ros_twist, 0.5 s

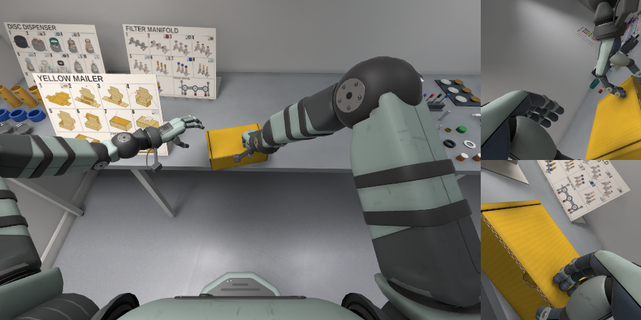R 573 -27 887, 6 2 -100, 95 29 7, 33, tips 13 16 104, 18 62 105, 3 62 105, -11 63 102. L 573 155 961, 38 -47 -80, -50 62 -61, 69, tips 13 1 104, 18 -80 105, 3 -80 105, -11 -80 102. Base. Head 0 55. Camera 127 2 1465, 57 0 -82, 0 -100 0

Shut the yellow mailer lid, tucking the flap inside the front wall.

right_twist: {linear: {x: 0.005, y: -0.012, z: 0.056}, angular: {x: 0.01, y: -0.03, z: 0.01}}
right_gripper: {position: 0.033}
right_thumb: {thumb_x: 0.000, thumb_y: 0.000, thumb_z: 0.000}
right_index: {index_x: 0.000, index_y: 0.000, index_z: 0.000}
right_middle: {middle_x: 0.002, middle_y: 0.000, middle_z: 0.000}
right_ring: {ring_x: 0.000, ring_y: 0.000, ring_z: 0.000}
left_twist: {linear: {x: 0.000, y: -0.001, z: 0.001}, angular: {x: 0.00, y: 0.00, z: 0.00}}
left_gripper: {position: 0.069}
left_thumb: {thumb_x: 0.000, thumb_y: 0.000, thumb_z: 0.000}
left_index: {index_x: 0.000, index_y: 0.000, index_z: 0.000}
left_middle: {middle_x: 0.000, middle_y: 0.000, middle_z: 0.000}
left_ring: {ring_x: 0.000, ring_y: 0.000, ring_z: 0.000}
cmd_vel: {linear: {x: 0.000, y: 0.000}, angular: {z: 0.000}}
head: {pan: 0.00, tilt: 0.00}
